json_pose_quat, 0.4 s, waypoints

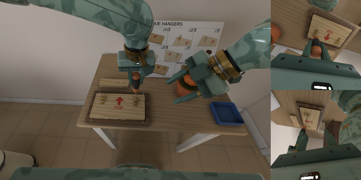R 347 -114 235, 5 59 -80, -93 -26 -25, 56. L 423 6 192, 2 0 -100, -8 100 0, 29. Base. Head 1 54. Camera 139 2 517, 59 1 -80, 2 -100 0
{"right": {"position": [0.347, -0.114, 0.235], "rotation": [0.271, -0.780, 0.542, 0.156], "gripper": 0.056}, "left": {"position": [0.423, 0.006, 0.192], "rotation": [0.009, -0.041, 0.999, 0.001], "gripper": 0.029}, "base": [0.000, 0.000, 0.000], "head": [0.024, 0.935]}

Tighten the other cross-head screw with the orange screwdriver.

{"left": {"position": [0.421, 0.003, 0.188], "rotation": [0.005, 0.417, 0.909, 0.005], "gripper": 0.000}}
